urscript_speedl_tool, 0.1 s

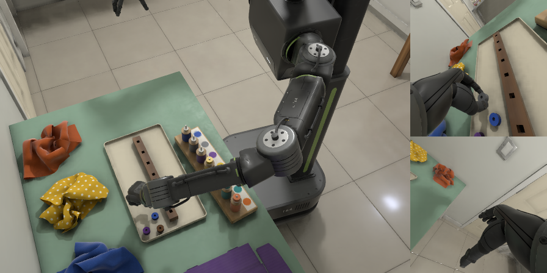R -247 817 1169, 0 100 0, -96 0 -29, 81, tips 13 -10 103, 18 89 104, 3 90 105, -11 90 102, -24 88 86. L -168 1021 549, 0 100 -1, 79 0 -61, 7, tips 13 -23 104, 14 -50 105, 5 -36 59, -8 -34 53, -18 -33 48. Base. Camera 1065, 0 79 61, 100 0 0

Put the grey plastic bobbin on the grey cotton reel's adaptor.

speedl(in_tool([-0.001, -0.003, -0.002, 0.00, 0.00, 0.00]), a=5) # right
rq_move(0) # right
set_thumb([0.000, 0.000, 0.000]) # right
set_index([0.000, 0.000, 0.000]) # right
set_middle([0.000, 0.000, 0.000]) # right
set_ring([0.000, 0.000, 0.000]) # right
set_little([0.000, 0.000, 0.000]) # right
speedl(in_tool([0.199, -0.011, -0.091, 0.00, 0.00, 0.00]), a=5) # left
rq_move(255) # left
set_thumb([0.000, 0.000, 0.000]) # left
set_index([0.000, 0.000, 0.000]) # left
set_middle([0.000, 0.000, 0.000]) # left
set_ring([0.000, 0.000, 0.000]) # left
set_little([0.000, 0.000, 0.000]) # left
set_base([0.000, 0.000, 0.00])
